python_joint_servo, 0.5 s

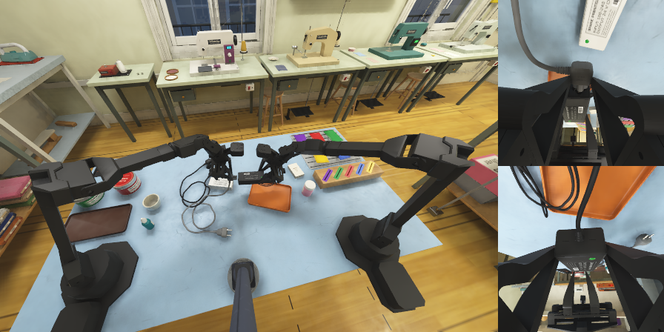R joints 42 8 112 43 39 -73, 333 -100 108, 4 62 -78, -100 7 1, 48. L joints 51 25 78 17 61 -49, 350 20 116, -3 -39 -92, 100 -7 0, 25. Camera -83 -9 665, 65 -7 -76, -11 -99 0
right.servo_j([0.741, 0.137, 1.955, 0.758, 0.679, -1.274])
right.gripper.move(0.048)
left.servo_j([0.899, 0.445, 1.357, 0.303, 1.060, -0.860])
left.gripper.move(0.025)

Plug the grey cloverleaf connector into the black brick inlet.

right.servo_j([0.742, 0.136, 1.956, 0.757, 0.678, -1.274])
right.gripper.move(0.043)
left.servo_j([0.918, 0.473, 1.308, 0.281, 1.086, -0.829])
left.gripper.move(0.020)
